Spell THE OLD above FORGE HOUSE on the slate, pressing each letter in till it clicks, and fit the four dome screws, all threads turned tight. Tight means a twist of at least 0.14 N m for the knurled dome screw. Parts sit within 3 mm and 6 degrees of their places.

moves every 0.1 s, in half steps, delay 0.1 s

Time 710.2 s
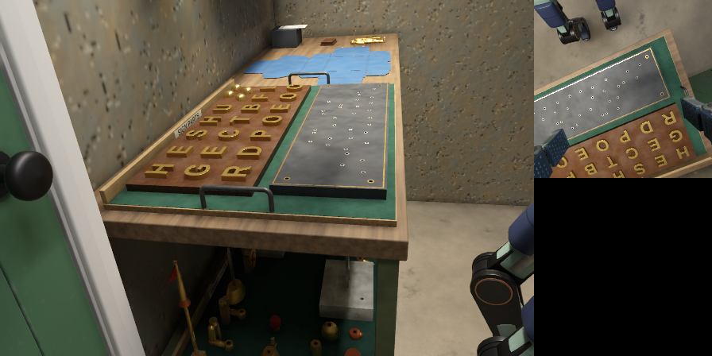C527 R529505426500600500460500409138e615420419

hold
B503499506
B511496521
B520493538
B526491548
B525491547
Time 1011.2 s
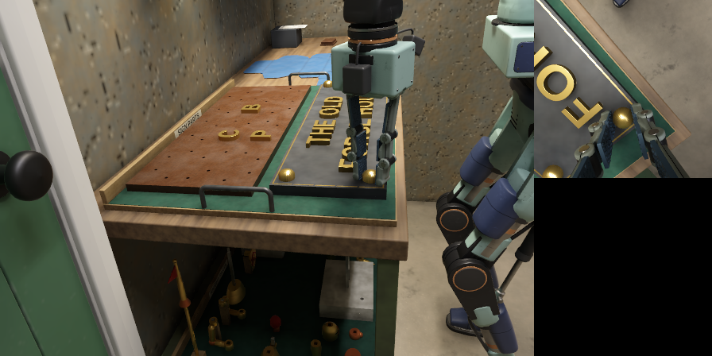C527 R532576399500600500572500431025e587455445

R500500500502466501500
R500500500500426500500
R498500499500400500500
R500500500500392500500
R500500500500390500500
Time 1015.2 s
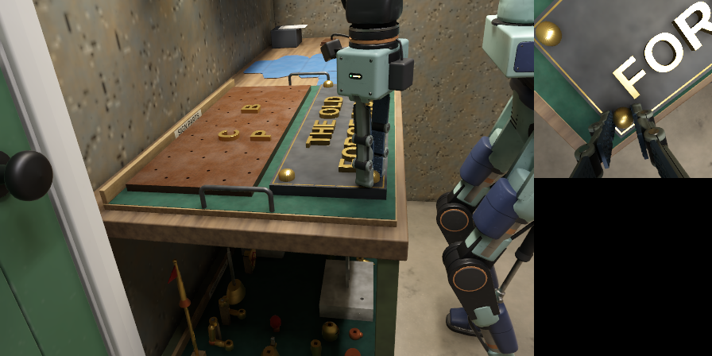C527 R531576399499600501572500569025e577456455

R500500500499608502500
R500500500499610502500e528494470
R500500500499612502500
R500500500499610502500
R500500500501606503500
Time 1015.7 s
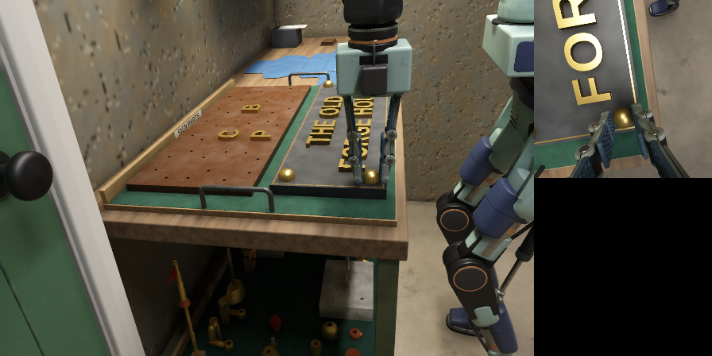C527 R532576399500600500599500483025e583455448

R500500500501586503500
R500500500501560503500
R500500500501532503500
R500500500501510503500
hold
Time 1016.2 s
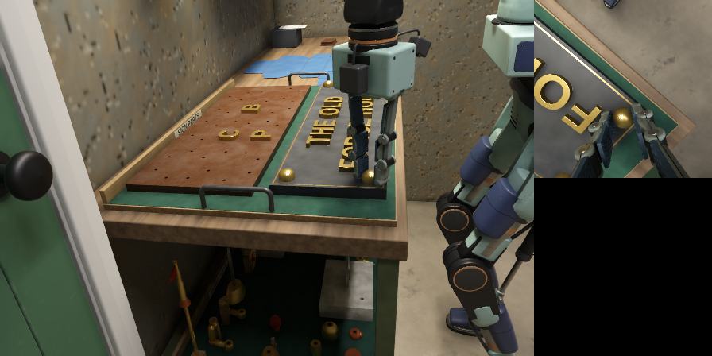C527 R532576399500600500566500425025e587455444

hold
R500500500502500501510
R500500500502500501506
hold
hold
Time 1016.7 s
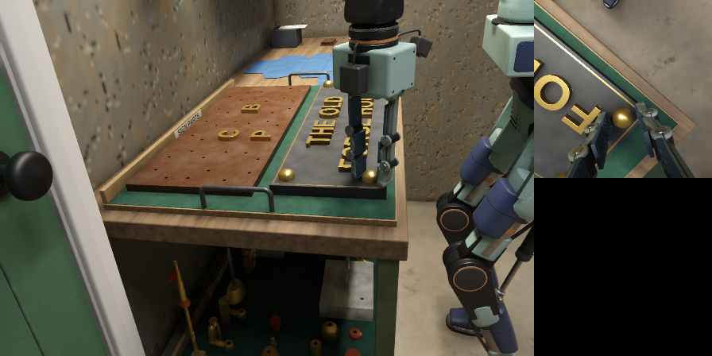C527 R532576398500600500565501424033e587455444

R500500500500488500500
R500500500500466500500
R500500500500438500500
R500502500500412500500
R500500500500394500500
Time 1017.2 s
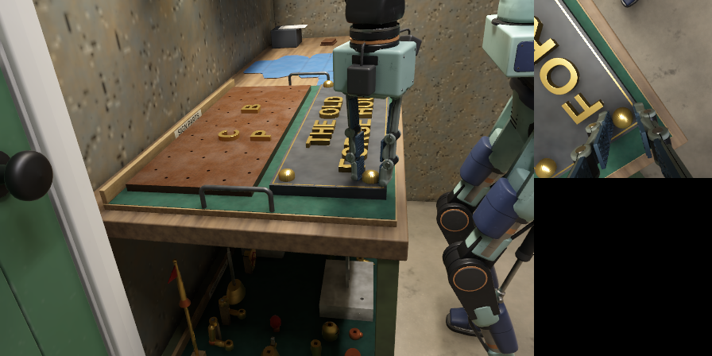C527 R532576399499600501586501450031e586455445

R500500500501390498500e479502522
R500500500501390498500
R498500499500390500500
R497500501500392500500
R500500500501392498500
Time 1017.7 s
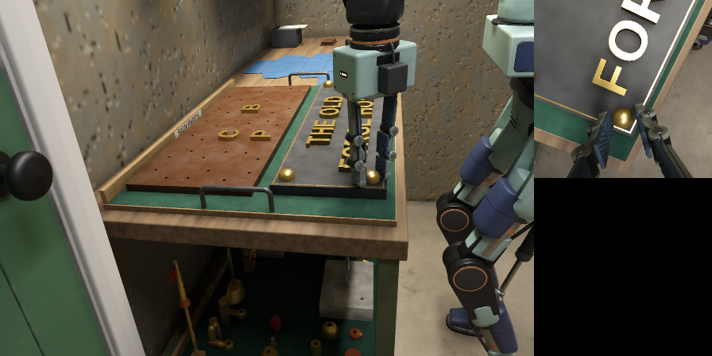C527 R531576399499600501587501549031e580456452

R500500500501404498500
R500500500498426499500
R500500500498466499485
R500500500500512500500
R500500500500556500500
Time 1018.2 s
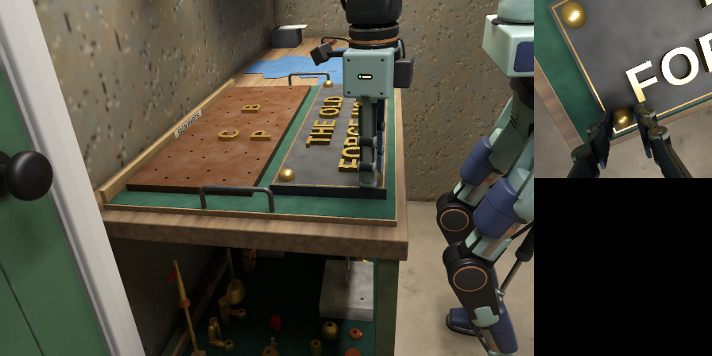C527 R531576399499600500542500591029e575457458

R502500501500590500500
R502500501500606500500e528492470
R500500500502612501500
R500500500502612501500
R500500500499610502500
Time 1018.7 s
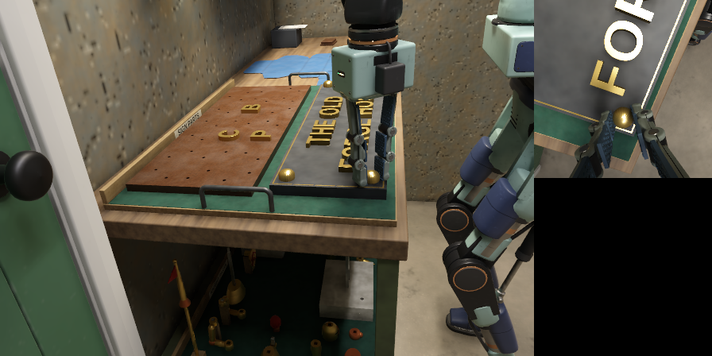C527 R531576399500600500594500535025e580456452

R500500500499612502500
R500500500501610503500
R500500500501596503500
R500500500501574503500
R500500500501536503510
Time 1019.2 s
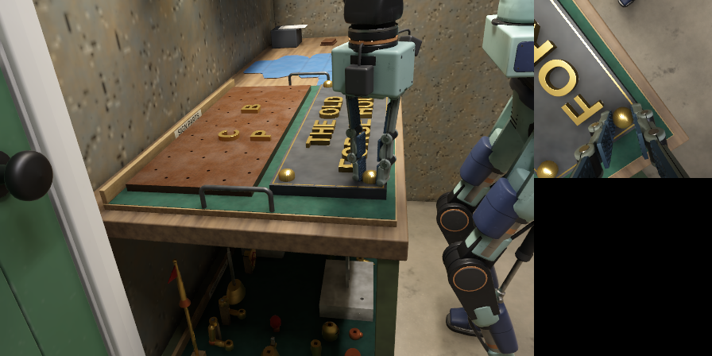C527 R532576399500600500576500435025e586455446

R500500500502488501506
R500500500502444501500
R500500500500410500500
R500500500500394500500
R499500502500390500500e481500523
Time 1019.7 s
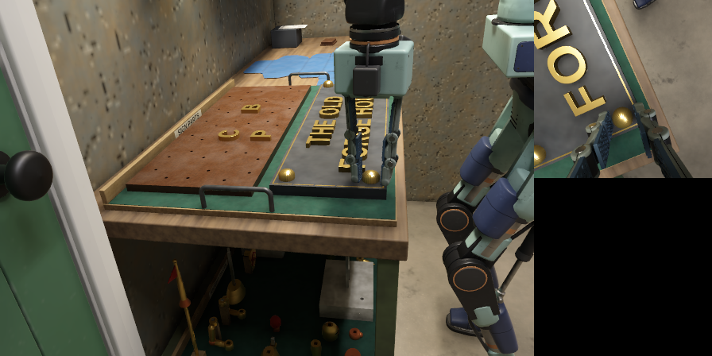C527 R532576398499600501591501458031e585455447

R500500500501390498500
R500500500501390498500
R498500499500390500500
R500500500500390500500
R500498500500404500500
